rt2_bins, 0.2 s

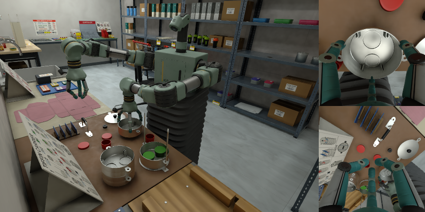R 538 -293 1110, 0 0 -100, -98 19 0, 17, tips 0 -17 146, 14 8 147, -14 8 147. L 350 -123 919, 0 0 -100, 26 -97 0, 135, tips 0 76 148, 65 -37 148, -66 -38 147. Base. Camera 1037 555 1499, -74 -51 -43, -58 81 4

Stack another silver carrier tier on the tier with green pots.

0 128 128 128 128 128 128 224 128 128 128 128 128 128 128 128 128 125 149 153 128 128 128 40 128 128 128 128 128 128 128 128 128 128 128 128
